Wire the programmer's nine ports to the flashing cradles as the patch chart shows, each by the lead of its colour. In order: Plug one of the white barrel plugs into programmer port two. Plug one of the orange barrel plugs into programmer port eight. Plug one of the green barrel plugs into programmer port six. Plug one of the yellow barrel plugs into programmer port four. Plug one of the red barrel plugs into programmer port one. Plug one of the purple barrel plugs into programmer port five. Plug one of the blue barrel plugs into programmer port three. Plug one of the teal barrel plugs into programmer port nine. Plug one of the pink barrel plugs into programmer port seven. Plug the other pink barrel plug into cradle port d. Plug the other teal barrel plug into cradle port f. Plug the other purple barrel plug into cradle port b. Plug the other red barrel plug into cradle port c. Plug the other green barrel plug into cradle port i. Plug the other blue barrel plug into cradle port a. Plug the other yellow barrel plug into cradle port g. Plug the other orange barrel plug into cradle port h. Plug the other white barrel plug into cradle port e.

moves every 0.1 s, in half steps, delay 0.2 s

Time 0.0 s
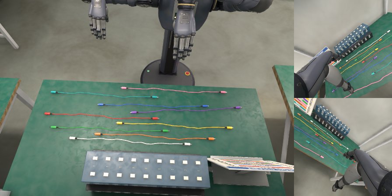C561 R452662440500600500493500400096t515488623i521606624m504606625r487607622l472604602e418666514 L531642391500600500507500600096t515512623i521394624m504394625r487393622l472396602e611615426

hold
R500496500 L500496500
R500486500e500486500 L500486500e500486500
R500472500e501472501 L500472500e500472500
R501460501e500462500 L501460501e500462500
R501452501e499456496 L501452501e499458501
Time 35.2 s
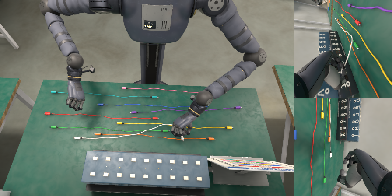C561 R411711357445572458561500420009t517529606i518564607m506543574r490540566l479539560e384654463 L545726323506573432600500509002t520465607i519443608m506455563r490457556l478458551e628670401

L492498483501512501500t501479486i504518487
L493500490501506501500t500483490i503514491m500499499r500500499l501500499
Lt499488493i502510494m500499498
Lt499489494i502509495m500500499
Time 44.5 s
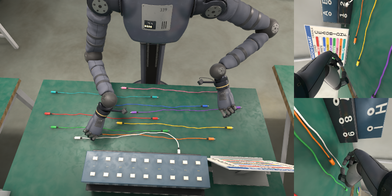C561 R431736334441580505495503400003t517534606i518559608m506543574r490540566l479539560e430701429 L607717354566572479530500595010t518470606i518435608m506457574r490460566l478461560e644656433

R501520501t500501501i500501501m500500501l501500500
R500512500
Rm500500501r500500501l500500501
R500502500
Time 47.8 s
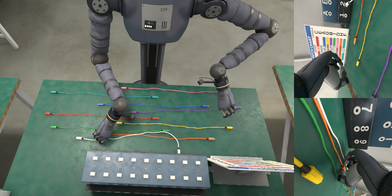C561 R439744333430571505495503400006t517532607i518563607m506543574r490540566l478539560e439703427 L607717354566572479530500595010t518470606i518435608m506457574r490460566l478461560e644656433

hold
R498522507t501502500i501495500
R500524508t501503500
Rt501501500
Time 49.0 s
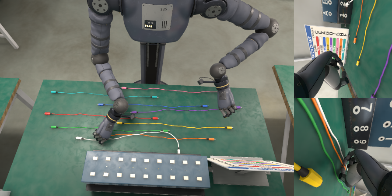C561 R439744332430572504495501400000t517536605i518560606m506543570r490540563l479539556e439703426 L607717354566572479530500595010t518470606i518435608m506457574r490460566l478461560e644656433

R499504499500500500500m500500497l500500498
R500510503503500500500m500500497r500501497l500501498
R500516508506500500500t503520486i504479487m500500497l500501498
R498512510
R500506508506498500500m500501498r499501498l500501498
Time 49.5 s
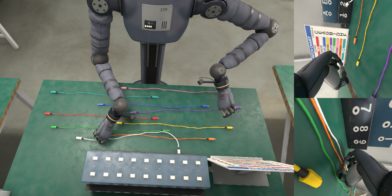C561 R439744332430572504495501400001t517536606i518560607m506543566r490540559l479540554e439703426 L607717354566572479530500595010t518470606i518435608m506457574r490460566l478461560e644656433

R500498508506494500500
R501488507503488500500
R501478504501480499500t504521486i504478486m500501499r500502499
R501470499500472500500t503518489i503482489l500501499
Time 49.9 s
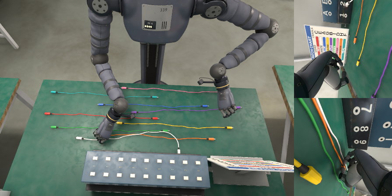C561 R439743333430572505497504400001t517536606i519560608m506544563r490541557l478541551e438703427 L607717354566572479530500595010t518470606i518435608m506457574r490460566l478461560e644656433

R501468499500466500500t502513492i502486492m500501498r500501499
R503468500501464499500t501510494i502489494r500501499
R504468499500462497500t501511493i502488493
R506470497499462499500m500500501
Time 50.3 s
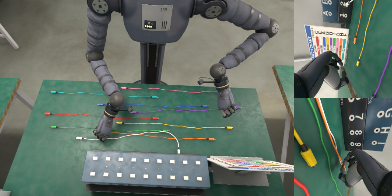C561 R440738333431572492516504401001t518536607i518559608m506545562r490543556l478542550e430701430 L607717354566572479530500595010t518470606i518435608m506457574r490460566l478461560e644656433

R507474499499462499500
R508474500500462497500t501511494i502489494
R510476499500462497500t502513493i503487493l500500501
R513478499500462497500t502515491i503485491r500500501
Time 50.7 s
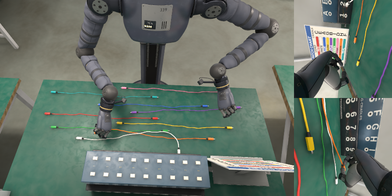C561 R441731332437572473543503410002t517536606i518559608m506545562r490543555l478542550e418696433 L607717354566572479530500595010t518470606i518435608m506457574r490460566l478461560e644656433

R517480498500462497500t502517490i503484490
R520482498500462497500t503519488i501482488
R520484498499462499500t504521486i503480486
R523486498499462499500t504522485i505479485
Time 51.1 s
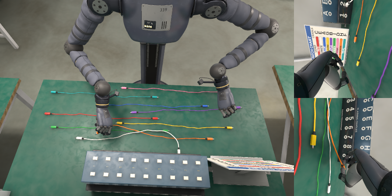C561 R445726331448573456567503426001t517536606i520559608m506546562r490543556l478542551e406688433 L607717354566572479530500595010t518470606i518435608m506457574r490460566l478461560e644656433

R524490497500462497500
R526494495501462499500
R527498494501462499500
R529500490500462497500
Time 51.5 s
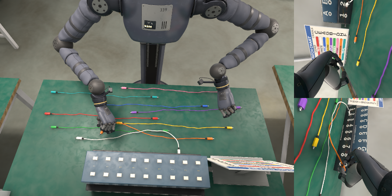C561 R450723330463573443585502447001t518536607i518559608m506546562r490543556l478542551e396679429 L607717354566572479530500595010t518470606i518435608m506457574r490460566l478461560e644656433

R527502488500462497500
R528506486500462497500
R525510485500466497500
R522510485500472497500
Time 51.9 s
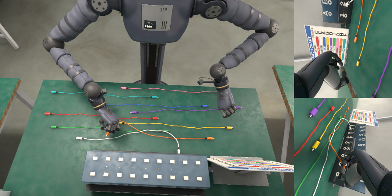C561 R457723328481574435596501473001t518536607i518559608m506546562r490543556l478542551e390670421 L607717354566572479530500595010t518470606i518435608m506457574r490460566l478461560e644656433

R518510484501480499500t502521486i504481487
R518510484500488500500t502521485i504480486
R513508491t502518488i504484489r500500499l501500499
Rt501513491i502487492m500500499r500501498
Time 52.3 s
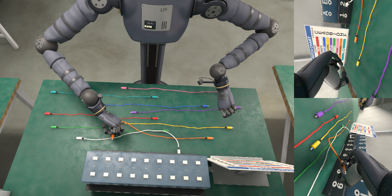C561 R463725324496574433600500494001t518536607i518559608m506546562r490543556l478542551e389663411 L607717354566572479530500595010t518470606i518435608m506457574r490460566l478461560e644656433

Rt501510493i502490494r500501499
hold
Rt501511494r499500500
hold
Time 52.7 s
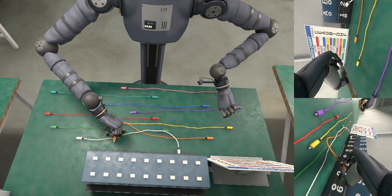C561 R464726323497574432600500496002t518535607i518559608m506546562r490544555l478542550e390663408 L607717354566572479530500595010t518470606i518435608m506457574r490460566l478461560e644656433

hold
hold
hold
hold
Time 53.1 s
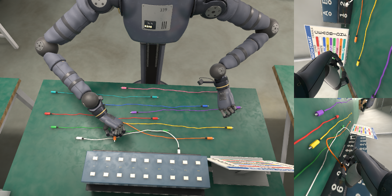C561 R464726323497574432600500496001t517536606i520559608m506545562r489544555l478542550e390663408 L607717354566572479530500595010t518470606i518435608m506457574r490460566l478461560e644656433

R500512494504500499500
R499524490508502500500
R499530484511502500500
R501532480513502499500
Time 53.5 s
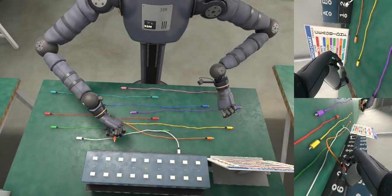C561 R464727323497575433600500496001t517536606i520559608m506545561r489544555l478542550e390663408 L607717354566572479530500595010t518470606i518435608m506457574r490460566l478461560e644656433

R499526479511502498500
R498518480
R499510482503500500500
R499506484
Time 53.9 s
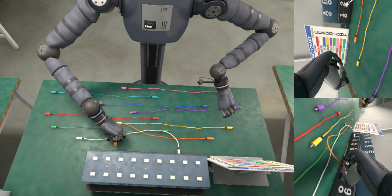C561 R464734319497580440600500494001t517536606i520559608m506545561r489544555l478542550e393664402 L607717354566572479530500595010t518470606i518435608m506457574r490460566l478461560e644656433

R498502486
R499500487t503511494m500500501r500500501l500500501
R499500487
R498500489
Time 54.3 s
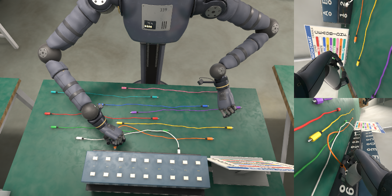C561 R464736316497581441600500494001t517536606i520559608m506545561r489544555l478542550e395664399 L607717354566572479530500595010t518470606i518435608m506457574r490460566l478461560e644656433

R499498490
R500498492
R499498493
R498498491
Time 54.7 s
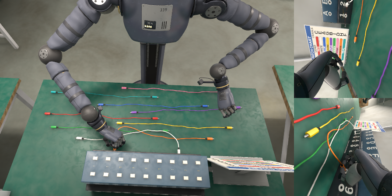C561 R464736313497581441600500494002t518535606i520558608m506546562r490544556l478542551e396664397 L607717354566572479530500595010t518470606i518435608m506457574r490460566l478461560e644656433

R498498491490500501500t502513493i501488493
R498500491480500502500t502515492i502486492
R497500494483500499500t502517490i502484490
R496498493492502500500t501520488i504483489
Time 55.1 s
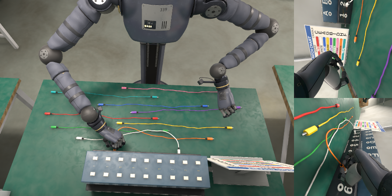C561 R464735312497579439600500494002t519535606i520558608m506546562r490544556l478542551e396664397 L607717354566572479530500595010t518470606i518435608m506457574r490460566l478461560e644656433

Rt501522486i504481487
Rt501522485i505480486
hold
R496496493
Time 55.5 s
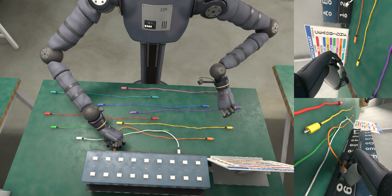C561 R464735312496575434600500494001t520536607i518559608m506546562r490544556l478542551e396666399 L607717354566572479530500595010t518470606i518435608m506457574r490460566l478461560e644656433

R493494490
R492494488
R493494487
R492496486
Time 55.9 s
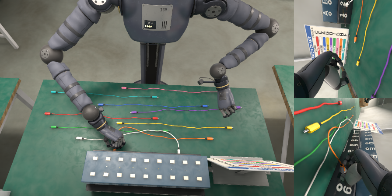C561 R464735312496575434600500494001t521536607i518558608m506546562r490544556l478542551e396665399 L607717354566572479530500595010t518470606i518435608m506457574r490460566l478461560e644656433

R492496483
R492498483
R494498481
R492498480
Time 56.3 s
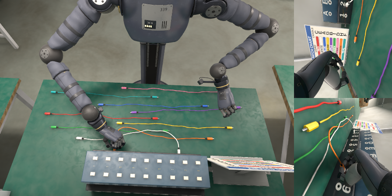C561 R464734311497575434600500494001t521535607i518558607m506546562r490544556l478542551e396665398 L607716354566572479530500595010t518470606i518435608m506457574r490460566l478461560e644656433

R492498480
R494500481
R494498484
Rt499522485
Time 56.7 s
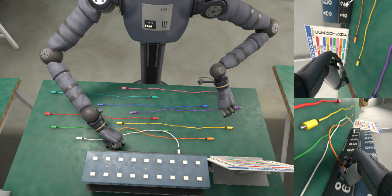C561 R464734310497575434600500494001t521535607i518558607m506546562r490544556l478542551e396665397 L607717354566572479530500595010t518470606i518435608m506457574r490460566l478461560e644656433

hold
R495498488
R496498496e497492497
Re497492497
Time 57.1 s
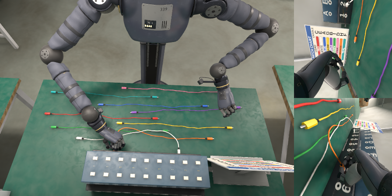C561 R464735310496575434600500494001t521535607i518558607m506546562r490544556l478542551e397665397 L607716354566572479530500595010t518470606i518435608m506457574r490460566l478461560e644656433

R496498496
hold
Rt498522484
Rt499517489i504484491
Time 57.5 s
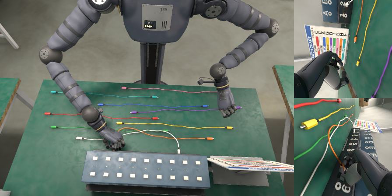C561 R464734310496575434600500494001t521536607i518558607m506546562r490544556l478542551e396664397 L607717354566572479530500595010t518470606i518435608m506457574r490460566l478461560e644656433

R499500499t499506497i501494498
R499500501t500499500i500501500
R499502501t501498500i500502500
R500502503t501496501i500504499
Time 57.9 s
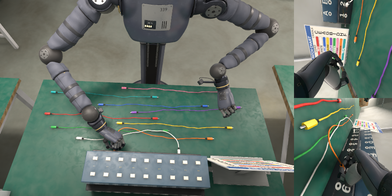C561 R464734310496574433600500494001t521535607i518558608m506546562r490544556l478542551e396664397 L607717354566572479530500595010t518470606i518435608m506457574r490460566l478461560e644656433

Rt500495501i499504500
Rt498495501i499504500m500499505r500498503l501498503
R500494506t497497499m500499506r500499503l501497504
R498484510t497499499m500500506r500499505l500499503
